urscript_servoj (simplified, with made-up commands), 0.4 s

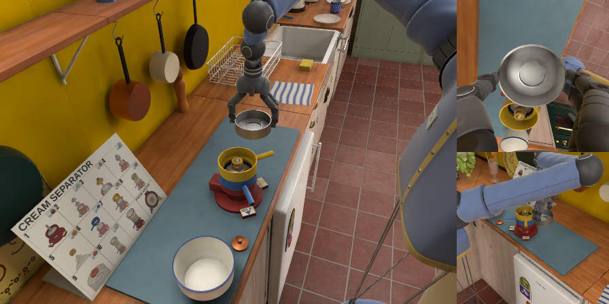R joints 118 46 -120 123 -73 11 -25, 637 -262 1147, 0 -1 -100, -99 -15 1, 122, tips 0 -74 177, 15 70 178, -15 70 178. Torso joints 846. Base. Camera 382 686 1819, 27 -72 -64, -95 -31 -5
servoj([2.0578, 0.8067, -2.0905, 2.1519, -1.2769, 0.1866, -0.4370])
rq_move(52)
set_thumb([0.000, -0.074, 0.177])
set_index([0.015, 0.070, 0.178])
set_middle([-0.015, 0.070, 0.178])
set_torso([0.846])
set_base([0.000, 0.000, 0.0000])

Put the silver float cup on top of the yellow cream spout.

servoj([2.0618, 0.6472, -2.0164, 2.1296, -1.2633, 0.2575, -0.2897])
rq_move(76)
set_thumb([0.000, -0.061, 0.178])
set_index([0.015, 0.059, 0.179])
set_middle([-0.015, 0.060, 0.179])
set_base([0.000, 0.000, -0.0003])
